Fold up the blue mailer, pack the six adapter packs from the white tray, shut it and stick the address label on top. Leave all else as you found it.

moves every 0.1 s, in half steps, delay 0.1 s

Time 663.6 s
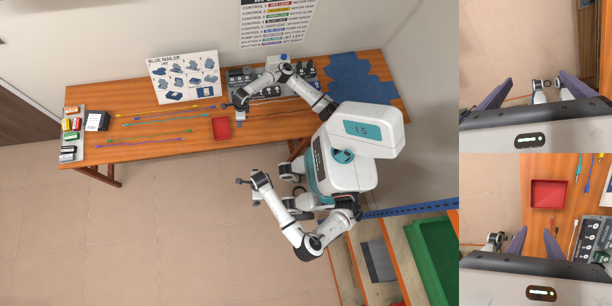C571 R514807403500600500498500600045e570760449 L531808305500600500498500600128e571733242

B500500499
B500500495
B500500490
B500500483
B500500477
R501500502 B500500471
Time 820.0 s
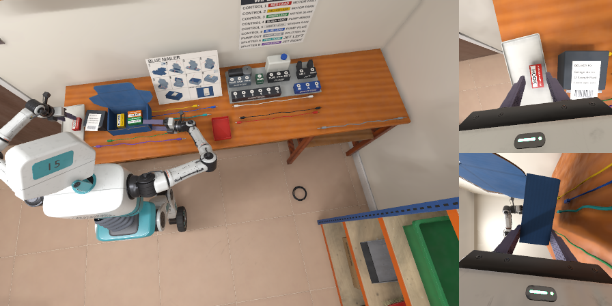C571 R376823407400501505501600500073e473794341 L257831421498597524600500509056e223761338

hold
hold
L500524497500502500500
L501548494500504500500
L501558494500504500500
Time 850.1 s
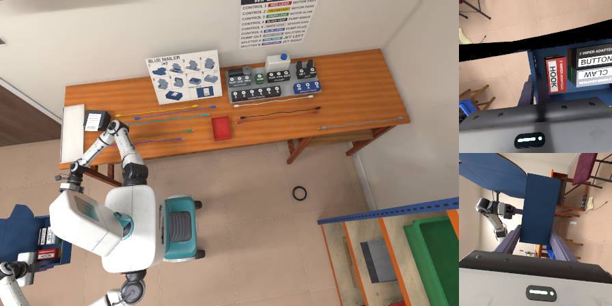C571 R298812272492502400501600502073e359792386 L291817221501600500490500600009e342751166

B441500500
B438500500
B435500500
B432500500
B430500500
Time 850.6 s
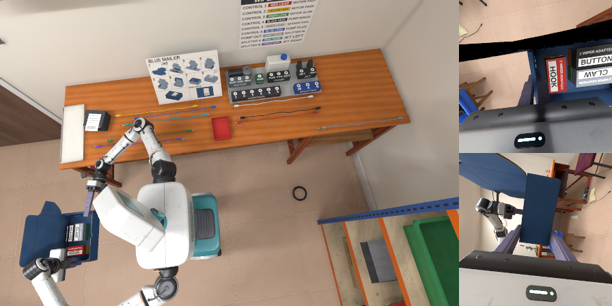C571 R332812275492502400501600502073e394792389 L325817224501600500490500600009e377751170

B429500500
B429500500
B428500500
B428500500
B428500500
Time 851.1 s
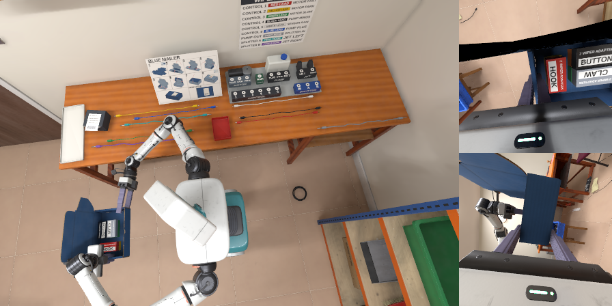C571 R372812279492502400501600502073e433792393 L365817228501600500490500600009e417751174

B429500500
B431500500
B433500500
B436500500
B439500500
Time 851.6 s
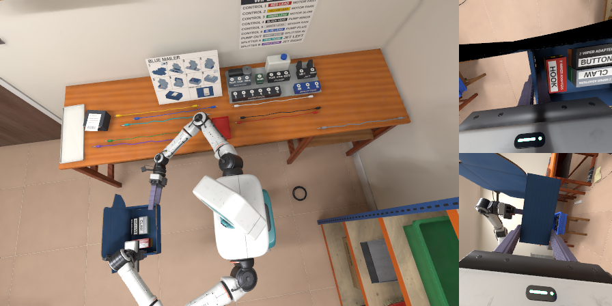C571 R406812283492502400501600502073e464792396 L399817231501600500490500600009e447751177

B442500499
B446500499
B450500500
B455500501
B460500500
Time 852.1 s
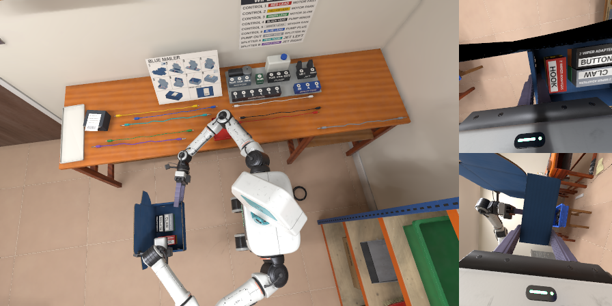C571 R439812286492502400500600502073e500792400 L432817235501600500490500600009e483751180

B465500500
B471500500
B477500500
B483500500
B488500500
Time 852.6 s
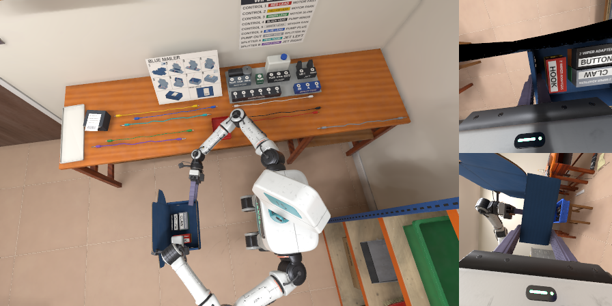C571 R453812287492502400500600502073e513792401 L446817236501600500490500600009e496751182

hold
hold
R500500500500500500500
hold
hold
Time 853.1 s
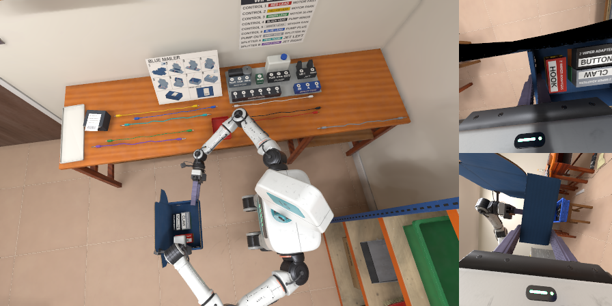C571 R455812287492502400501600502073e516792402 L448817236501600500490500600009e499751182

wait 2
L500500500500500500500 B500500499
B500500496
B500500489
B500500482
B500500475
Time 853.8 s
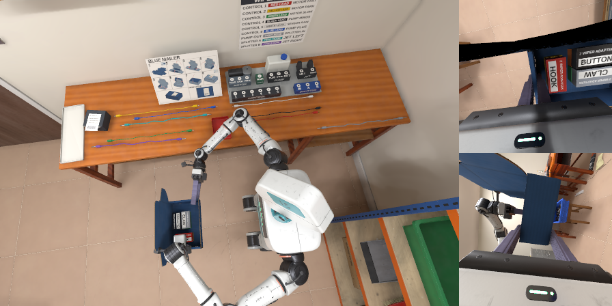C571 R455812289490502400501600502073e518792402 L447817238501600501492500600009e498751183

L501498502 B500500468
B501500462
L500498503 B501500456
B500500450
R501498502 B500500445
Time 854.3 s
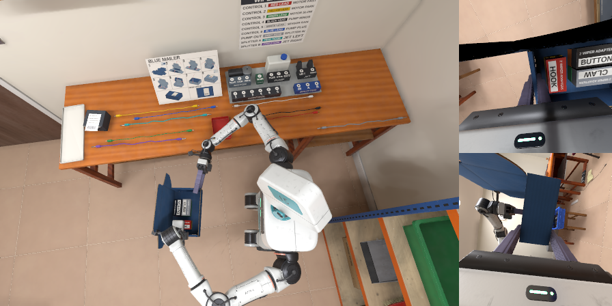C571 R457812307476502403501600502073e540792410 L442817257502600500507500600009e482751197

B500500440
B501500435
B501500431
B501500427
B500500424
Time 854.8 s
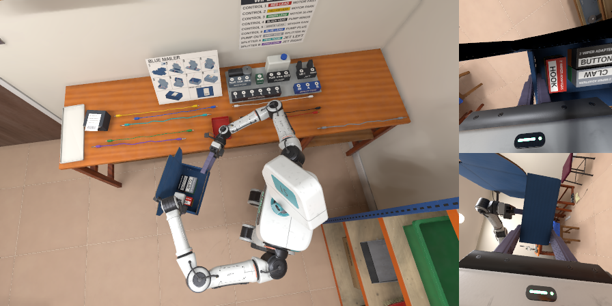C571 R466812331455502411502600502073e566792414 L441817286502600500528500596009e468751217

B500500422
B501500420
B501500418
B501500417
R503498500 L501498502 B500500417
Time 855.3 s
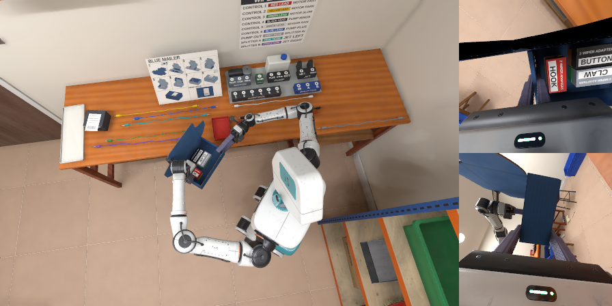C571 R487812360430502428502600501073e607792409 L449817325502600499556500583009e454751251

B500500417
L500500500501500502500 B501500418
B501500419
R499500498 B501500422
B500500424
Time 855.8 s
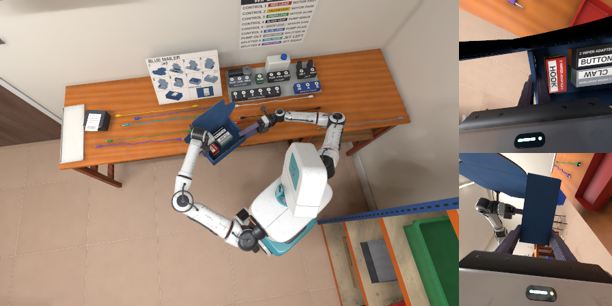C571 R520812385410502456502600501073e652792387 L472817365501600499581500559009e452751296

B500500427
B501500431
B501500435
B500500439
L499498498 B500500444
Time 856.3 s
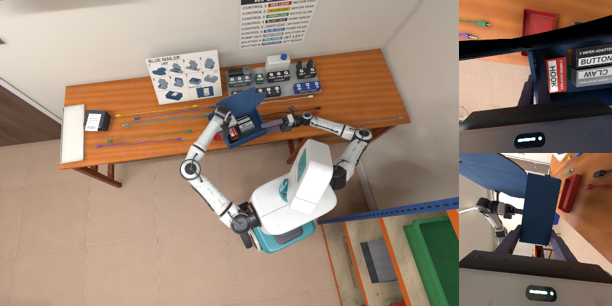C571 R549812395402502482502600500073e677792363 L498817388501600498594500535009e461751327

B501500450
B501500456
B500500462
R499498498 B500500468
B500500475
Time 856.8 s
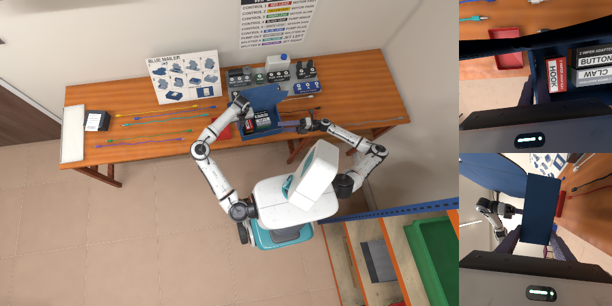C571 R570812397400502499502600500073e689792345 L518817399501600498598500519009e469751344

L498500501 B500500481
B500500488
R497498500 L497498500
hold
L498500501503500500500
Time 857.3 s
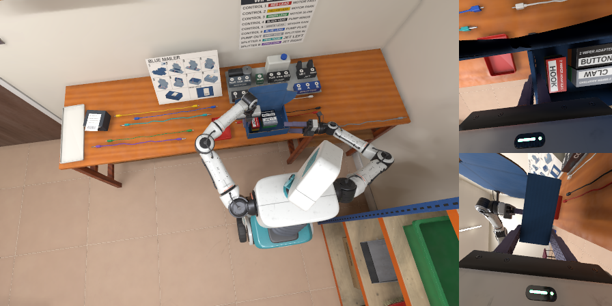C571 R575812397400502504502600500073e692792340 L524817401500600498599500514009e472751348

hold
hold
R501512502 L501512502
R504528505500500503500 L504526505502500503500
R506546508 L506540508
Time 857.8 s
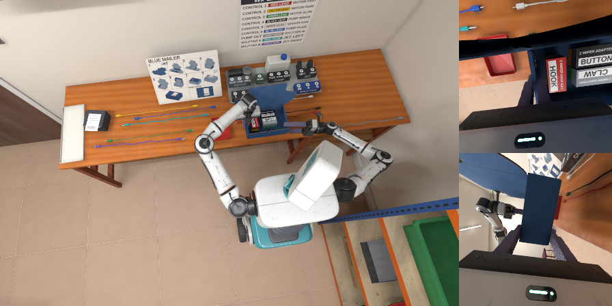C571 R575815397400502504502600500073e691794340 L524820402500600499599500514009e472752348

R506552508500500503500 L506548508502500503500
R504546505 L504544505
R501534502500500500531 L502534503
R500518500 L501516502
L500504500
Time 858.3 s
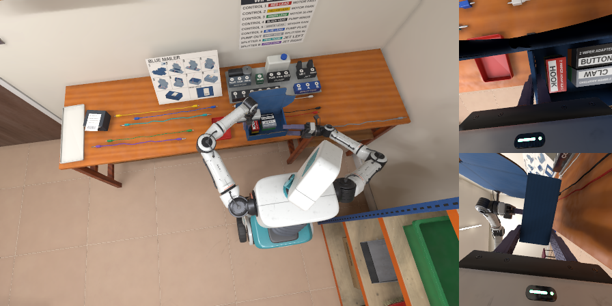C571 R577826399400501503501600501073e688799341 L525830403499600499599501514009e473756350

hold
hold
hold
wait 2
R532500499
R563500498 L500500500
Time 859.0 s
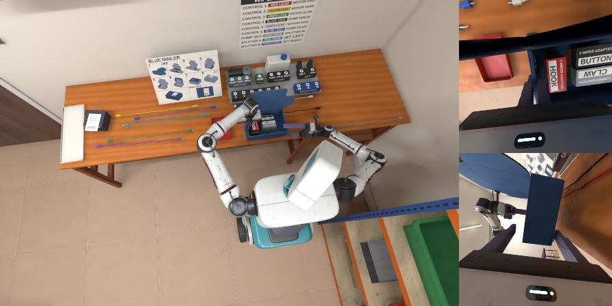C571 R577825398400500503500600500104e689799340 L525830403497600499599503514009e474756350

R576500499 L501514502
R570496498499500496460 L501534502
R552478499504498468460 L500556500
R536458501510496439460 L500566497
R529456509513498423500 L502556499
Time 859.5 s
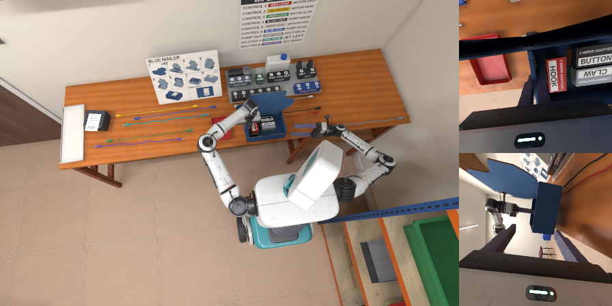C571 R593824398401511503511599501104e696790335 L525837403497600499599503514009e474760351

R528464514513500419460 L501540502
R531470519513500416471 L501524502
R533470525515498415500 L499512498499500498516
R529466526517480428500e446448579 L499506498
R523464525519454444500
